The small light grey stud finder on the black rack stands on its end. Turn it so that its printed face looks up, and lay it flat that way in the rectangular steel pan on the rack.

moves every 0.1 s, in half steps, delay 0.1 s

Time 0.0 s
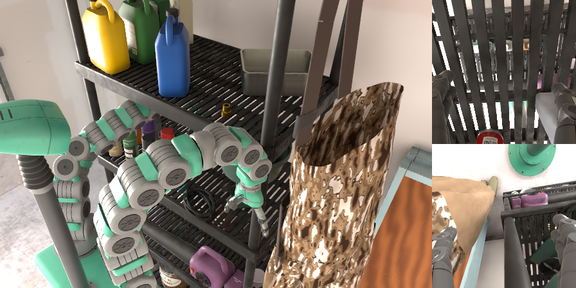C538 R525720436500600500428500569126t500425646i512574647m488574647e472636406 L482765590500600500572500431126t500575645i512426647m488426647e435686548

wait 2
R501500502500502500500
R499500503500504500500
R497500504501508497500
R496500505501510497500e490500498
R492500506501512497500e491500496
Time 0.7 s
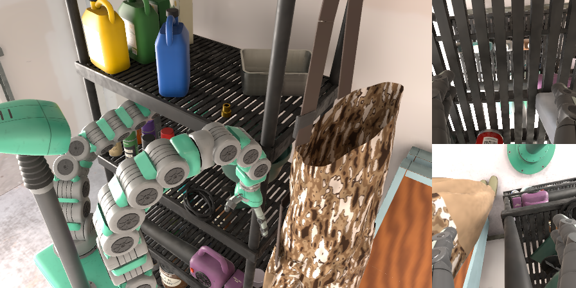C538 R525720436501600500431501572126t500425646i512574647m488574647e471636406 L482765590500600500572500431126t500575645i512426647m488426647e435686548

R491500509501516497500e490500498
R491502509501520497500e488500499
R490502510503522496500e487500500
R488502511503524496500e484500500
R487502514503528496500e482500500
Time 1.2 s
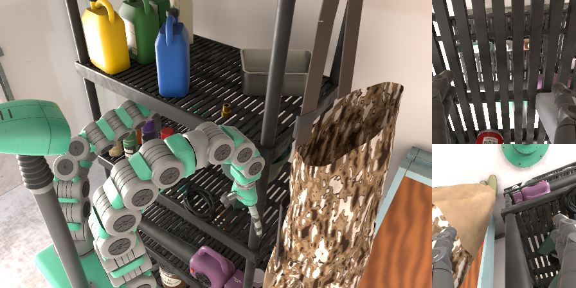C538 R523720439504600501444501583126t500425646i512574647m488574647e468636406 L482765590500600500572500431126t500575645i512426647m488426647e435686548

R488502516504530495500e482500500
R488502516503532494500e480502497
R485502515506534494500e478502496
R483502516506536494500e476502497
R482502517508538494500e475502495
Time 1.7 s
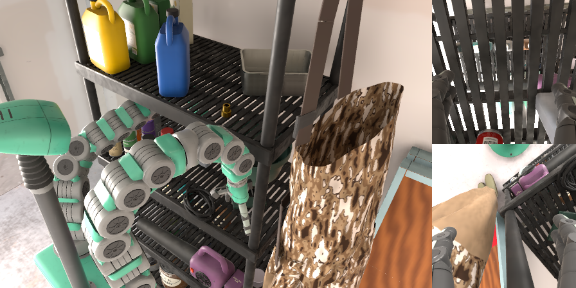C538 R519720443510599503472500596126t500425646i512574647m488574647e462637406 L482765590500600500572500431126t500575645i512426647m488426647e435686548

R480502518509540495500e474502494
R481502515511542494500e476502493
R481504515512544496500e475504491
R479504516512546496500e475504491
R479502516513546495500e473504492
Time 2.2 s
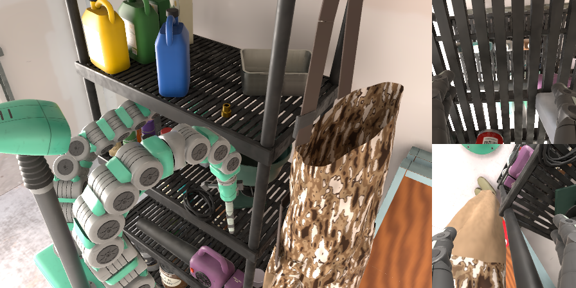C538 R514721448516598506511492599126t500425646i512574647m488574647e455637405 L482765590500600500572500431126t500575645i512426647m488426647e435686548

R479502516516546496500e471504488
R479504516517548498500e473506487
R476504515518550500500e475506486
R475504513520550499500e474506485
R478504514520550499500e474506482
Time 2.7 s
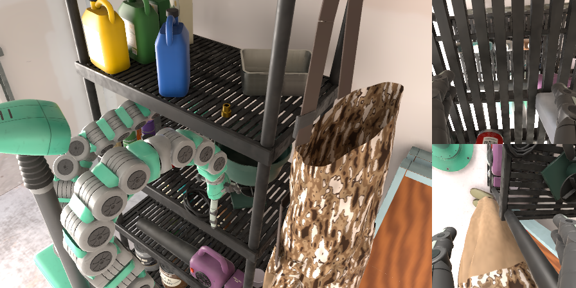C538 R508722452523596512553477582126t500425646i512574647m488574647e448638402 L482765590500600500572500431126t500575645i512426647m488426647e435686548

R480504513521548500500e477506483
R478504510522548502500e476508481
R478504510524548503500e475508479
R478502510524548503500e477508478
R478502510525548505500e480508479
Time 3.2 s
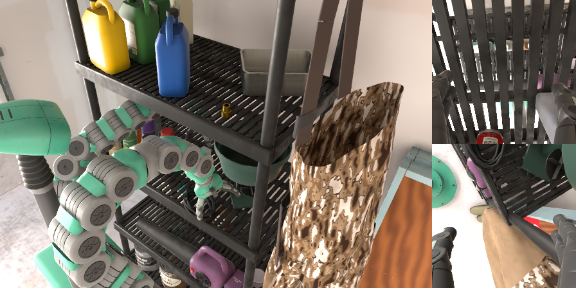C538 R502723456531593520585464539126t500425646i512574647m488574647e439641397 L482765590500600500572500431126t500575645i512426647m488426647e435686548

R480504509524546507500e481508481
R481506508524546507500e482510480
R480504506524544507500e483510477
R482502505524542507500e483510477
R482502505525540509500e484510479
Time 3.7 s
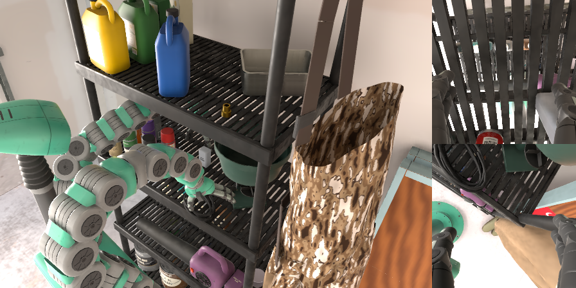C538 R497724457534590526594465496126t500425646i512574647m488574647e435643392 L482765590500600500572500431126t500575645i512426647m488426647e435686548

R485504506525538509500e487510480
R484504504524538510500e489510479
R485504501522536511500e490510481
R488504502522534511500e490510481
R488502502521530509500e491508480
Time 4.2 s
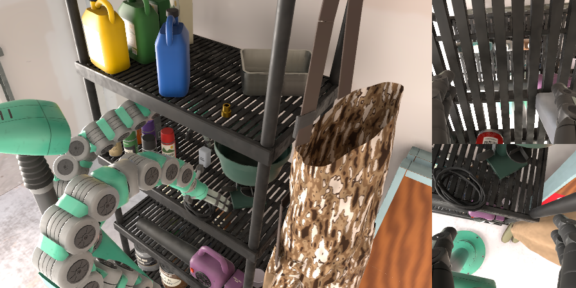C538 R493725459537587533588479457126t500425646i512574647m488574647e431645387 L482765590500600500572500431126t500575645i512426647m488426647e435686548

R488500504521528509500e492508481
R490502503519526510500e493508483
R491504500516524509500e495508487
R491504500514522509500e495506487
R491504500514518509500e496506488
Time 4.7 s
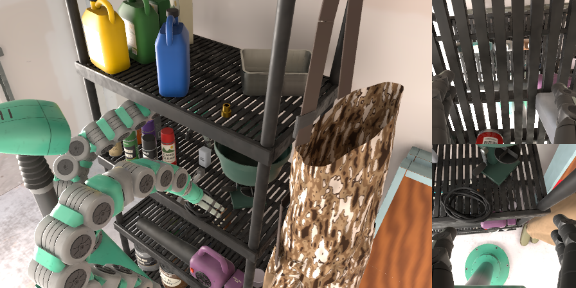C538 R490726459539584539575496434126t500425646i512574647m488574647e429648383 L482765590500600500572500431126t500575645i512426647m488426647e435686548

R494502501513516507500e496506488
R496500500512514505500e497504490
R496500500510512506500e498504492
R496500500507510505500e499502494
R498500501505506504500
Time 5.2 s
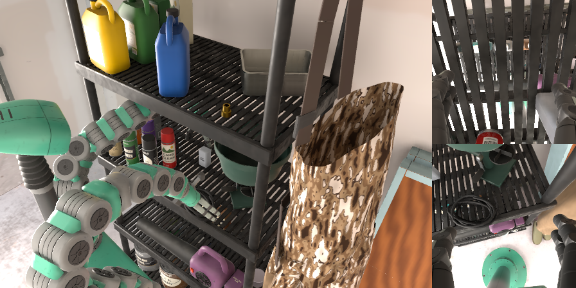C538 R488726460539582542564509424126t500425646i512574647m488574647e428649379 L482765590500600500572500431126t500575645i512426647m488426647e435686548

R498500501503504501500
hold
R500498500500500500500
hold
R500500500
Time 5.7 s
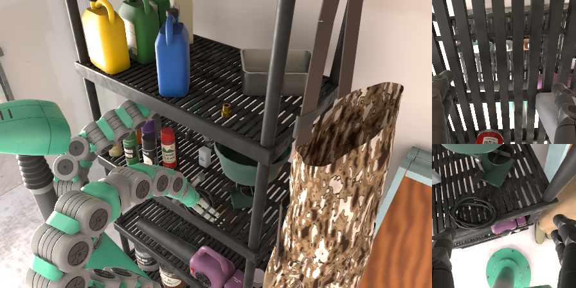C538 R488726460539582543563510423126t500425646i512574647m488574647e428649379 L482765590500600500572500431126t500575645i512426647m488426647e435686548

hold
R499502507t500505500i500495500m500495500 L494500506t500494500i500506500m500506500
R499504519501498497500t500511500i500489500m500489500 L485502515500496500500t500489500i500511500m500511500
R496506539501494497500t500512500i500489500m500489500 L471504527500494500500t500488500i500512500m500512500
R494510557502492495500t500510499i500489499m500489499 L456504537500492500500t500490500i500511500m500511500
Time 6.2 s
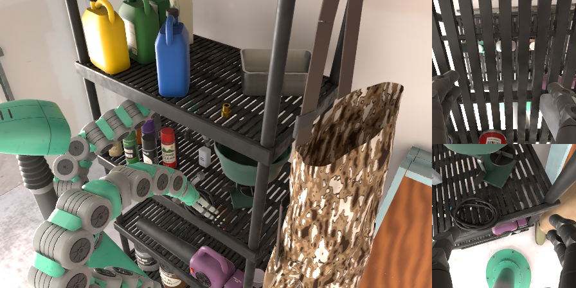C538 R488727463540581543564510424116t500433646i512566647m488566647e428649381 L480765592500600500574500432116t500567646i512434647m488434647e435686549

R492516574501490493500t500507500i500489500m500489500 L448504543500488500500t500493500i500511500m500511500
R491520589502488490500t500506500i500489500m500489500 L445502545500486500500t500494500i500511500m500511500
R490520596503488489500t500505500i500488500m500488500 L450500538500488500500t500495500i500511500m500511500
R489520599503488489500t500506500i500496500m500496500 L462498527500492500500t500494500i500511500m500511500
R492520600503488489500t500507500i500496500m500496500 L476500515t500493500i500504500m500504500
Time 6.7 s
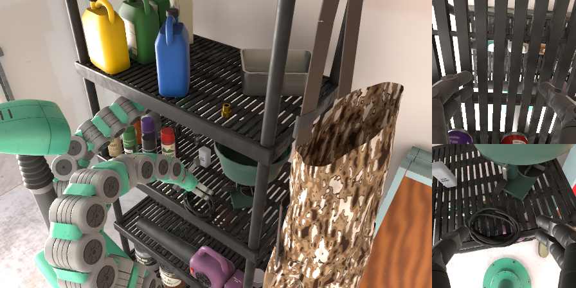C538 R486731485541578548571505430089t500444646i512549647m488549647e429649400 L466766603501600500580500440089t500556646i512450647m488450647e427684554

R491524598503488489500t500508500i500497500m500497500 L489500506501498502500t500492500i500504500m500504500
R491522598505488488500t500502500i500494500m500494500 L498500501t500491500i500503500m500503500
R491522598505488488500t500498500i500499500m500499500 Lt500501500
R490518600507486487500t500502500i500499500m500499500 Lt500493499i500510499m500510499
R492518600506486486500t500508500i500495500m500495500 Lt500499500i500501500m500501500
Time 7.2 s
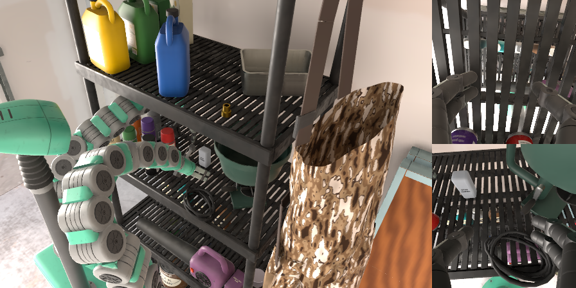C538 R483737515544571555579498439080t500449646i512546647m488546647e426655430 L464766604500600500581500441073t500548646i512458647m488458647e426684555

R493518597504486486500t500503500i500501500m500501500 Lt500496500
R493518597504486486500t500504500i500498500m500498500 Lt500499500
R493514592504486486500t500499500i500503500m500503500
R492510583504486486500
R496508565505488488500
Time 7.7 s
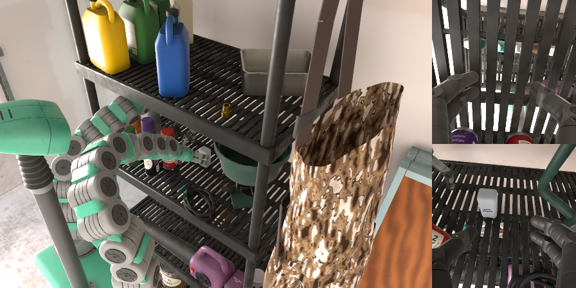C538 R480740539546565561585489448074t500454646i512545647m488545647e423661447 L464766604500600500581500441070t500544646i512457647m488457647e426684555

R499504548504490491500
R499500528
R501500511
hold
hold
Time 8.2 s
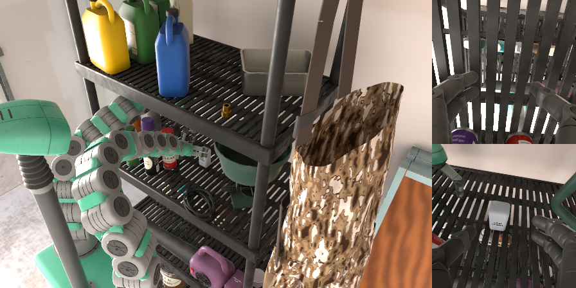C538 R480741548545561565587486453076t500453646i512546647m488546647e422665456 L464766604500600500581500441070t500544646i512457647m488457647e426684555

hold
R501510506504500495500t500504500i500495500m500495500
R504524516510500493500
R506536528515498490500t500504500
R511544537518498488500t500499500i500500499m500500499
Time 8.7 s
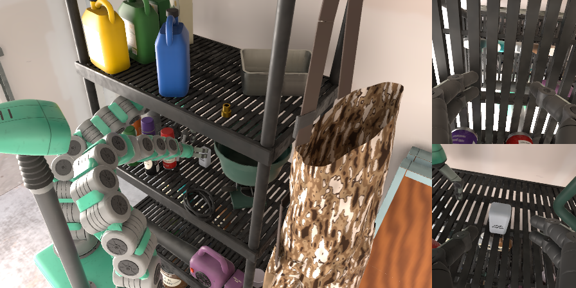C538 R480744550547556568586485452069t500456646i512542647m488542647e419670458 L464766604500600500581500441070t500544646i512457647m488457647e426684555

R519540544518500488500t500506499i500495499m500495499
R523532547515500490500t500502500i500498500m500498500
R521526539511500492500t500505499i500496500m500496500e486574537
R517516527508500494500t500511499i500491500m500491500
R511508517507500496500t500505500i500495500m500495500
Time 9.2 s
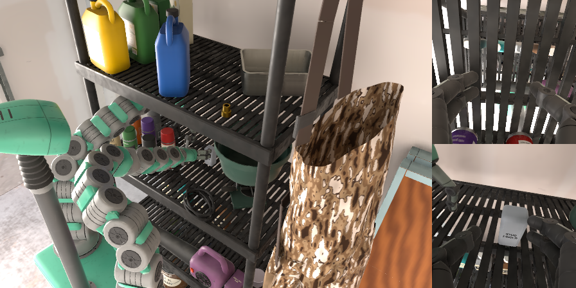C538 R485753562552542574585483450061t500461645i512539646m488539646e412691469 L464766604500600500581500441070t500544646i512457647m488457647e426684555

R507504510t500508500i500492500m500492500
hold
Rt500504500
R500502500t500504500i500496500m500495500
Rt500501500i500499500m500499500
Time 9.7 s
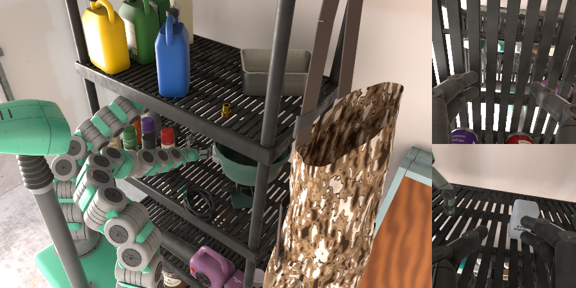C538 R486754564552540575585483450043t500470645i512530646m488530646e412695471 L464766604500600500581500441070t500544646i512457647m488457647e426684555

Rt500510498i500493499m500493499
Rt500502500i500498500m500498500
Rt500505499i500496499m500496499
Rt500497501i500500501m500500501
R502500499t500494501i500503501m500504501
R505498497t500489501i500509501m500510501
